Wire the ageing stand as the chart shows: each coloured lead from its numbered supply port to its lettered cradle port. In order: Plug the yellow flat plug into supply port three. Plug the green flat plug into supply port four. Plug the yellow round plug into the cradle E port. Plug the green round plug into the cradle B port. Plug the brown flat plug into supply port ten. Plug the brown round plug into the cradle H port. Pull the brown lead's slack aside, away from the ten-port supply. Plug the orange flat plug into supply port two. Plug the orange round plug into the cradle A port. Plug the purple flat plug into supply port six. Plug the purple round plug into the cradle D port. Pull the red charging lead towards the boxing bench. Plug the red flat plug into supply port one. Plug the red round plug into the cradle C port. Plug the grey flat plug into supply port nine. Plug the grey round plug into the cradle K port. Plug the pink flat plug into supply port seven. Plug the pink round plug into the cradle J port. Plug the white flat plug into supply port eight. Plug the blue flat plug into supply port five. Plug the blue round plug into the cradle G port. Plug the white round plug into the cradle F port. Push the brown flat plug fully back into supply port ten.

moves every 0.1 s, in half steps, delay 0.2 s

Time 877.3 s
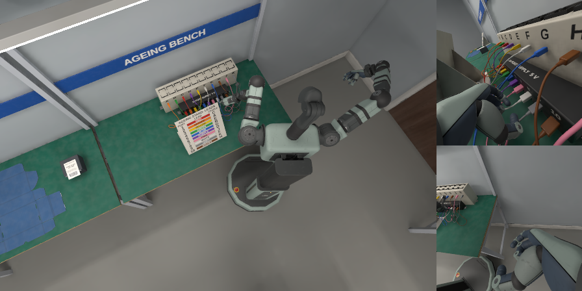C573 R704842465441559445481555581025t513513590i513566591m505537562r492533555e706780404 L518911469480590539590500544009t514476590i514445591m506463563r492466555e558806439

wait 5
L508502504500498500500
L516506510500496500500
L518512514500494500500
L516514518502492500500
L514514520502490500500
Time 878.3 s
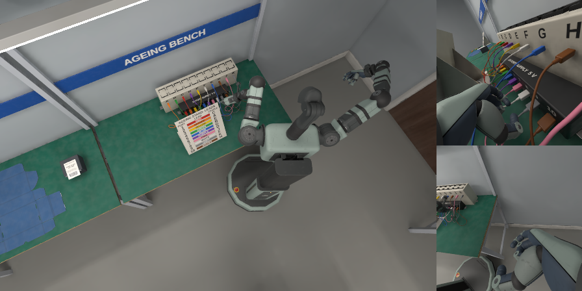C573 R704842465441559445481555581025t513513590i513566591m505537562r492533555e706780404 L521912471480590539589500546009t514476590i514445591m506463563r492466555e560809439

L510516520500490500500
L506516518500494500500
L506514516502496500500
L502508508
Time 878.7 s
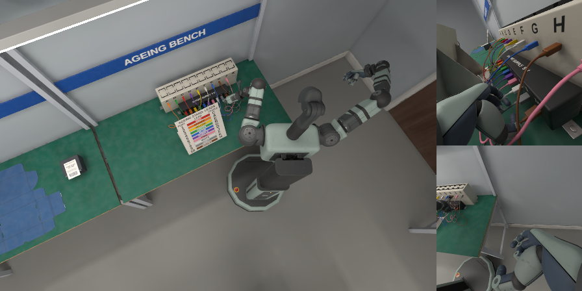C573 R704842465441559445481555581025t513513590i513566591m505537562r492533555e706780404 L523915475477590537586500552009t514476590i514445591m506463563r492466555e561814439

L500502500
hold
hold
hold
hold
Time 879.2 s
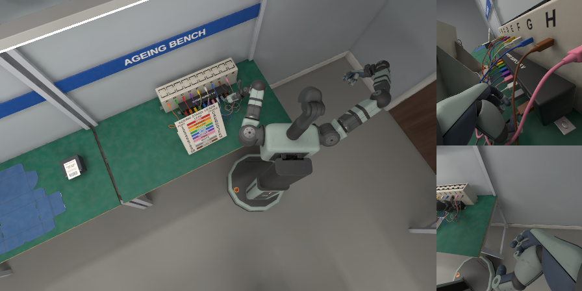C573 R704842465441559445481555581025t513513590i513566591m505537562r492533555e706780404 L524917477476589538585500553009t514476590i514445591m506463563r492466555e562818439

hold
L498506500
L496512502498500498500
L496514502
L496514500
L498508500
